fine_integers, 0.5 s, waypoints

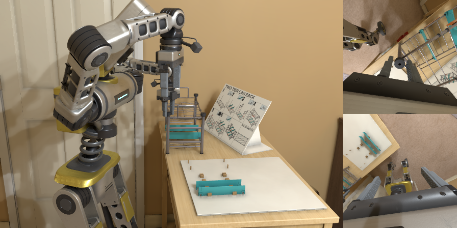R 326 -102 476, 0 0 -100, 0 -100 0, 110. L 142 436 213, 0 0 -100, 47 88 0, 36. Base. Camera 656 -1127 742, -29 91 -31, 95 31 1
32649,-10167,47628,-31405,-3,-4,11000,14180,43622,21298,7673,30449,-32,3613,0,0,0

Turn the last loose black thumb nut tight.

32651,-10146,47604,-31407,2,-3,11000,14202,43610,21301,8390,30266,-25,13,-7,0,3
